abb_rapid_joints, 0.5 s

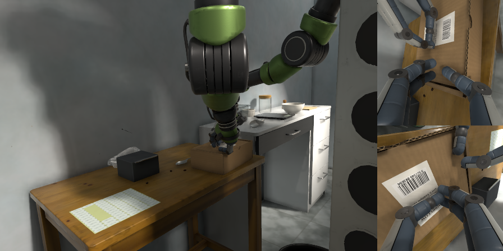R joints -8 23 55 -4 -78 -91, 571 -75 92, -10 58 -81, -14 79 59, 0, tips 0 -1 142, 12 4 146, -12 4 147. L joints -33 -3 84 12 -63 34, 499 -35 98, 76 -19 -62, -65 -30 -70, 9, tips 0 12 144, 12 -15 147, -12 -14 146. Torso joints 707. Base. Camera -295 456 351, 89 -42 -18, -43 -90 -6
T_ROB_R: MoveAbsJ [-8.2,23.3,55.0,-3.9,-78.1,-91.3], vmax, fine, tool0;
T_ROB_R: g_MoveTo 0.0;
T_ROB_R: Set_thumb [0.0,-1.5,142.4];
T_ROB_R: Set_index [11.5,4.5,146.4];
T_ROB_R: Set_middle [-11.5,4.2,146.5];
T_ROB_L: MoveAbsJ [-33.2,-2.8,84.5,12.1,-63.0,34.1], vmax, fine, tool0;
T_ROB_L: g_MoveTo 9.0;
T_ROB_L: Set_thumb [0.0,11.6,144.1];
T_ROB_L: Set_index [11.5,-14.7,147.0];
T_ROB_L: Set_middle [-11.5,-14.2,146.4];
Set_torso [707.2];
Set_base [0.0,0.0,0.0];

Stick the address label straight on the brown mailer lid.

T_ROB_R: MoveAbsJ [-4.1,29.0,45.3,-4.1,-74.0,-94.9], vmax, fine, tool0;
T_ROB_R: Set_thumb [0.0,-3.2,143.5];
T_ROB_R: Set_index [11.5,0.7,144.9];
T_ROB_R: Set_middle [-11.5,-1.6,144.3];
T_ROB_L: MoveAbsJ [-33.3,-2.6,83.5,11.9,-62.5,34.1], vmax, fine, tool0;
T_ROB_L: g_MoveTo 25.2;
T_ROB_L: Set_thumb [0.0,28.7,148.7];
T_ROB_L: Set_index [11.5,-14.6,147.0];
T_ROB_L: Set_middle [-11.5,-13.8,146.3];
Set_torso [706.2];
Set_base [0.0,-0.1,0.0];
